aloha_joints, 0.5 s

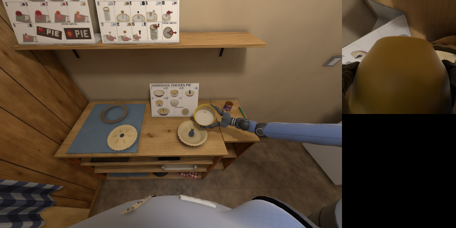R joints 75 70 -122 108 19 14 -61, 724 -286 141, 56 77 -30, -76 33 -56, 143, tips 0 -78 178, 15 82 178, -15 94 175. Torso joints 863. Base. Head 0 49. Camera 135 -10 836, 66 0 -75, 0 -100 -1
[1.304, 1.227, -2.122, 1.892, 0.331, 0.244, -1.060, 0.94, 0.000, -0.078, 0.178, 0.015, 0.082, 0.178, -0.015, 0.094, 0.175, 0.863, 0.000, 0.000, 0.000, 0.000, 0.848]

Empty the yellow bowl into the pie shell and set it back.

[1.298, 1.235, -2.155, 1.932, 0.444, 0.189, -1.290, 0.84, 0.000, -0.051, 0.180, 0.015, 0.056, 0.182, -0.015, 0.074, 0.182, 0.863, 0.000, 0.000, 0.000, 0.001, 0.847]
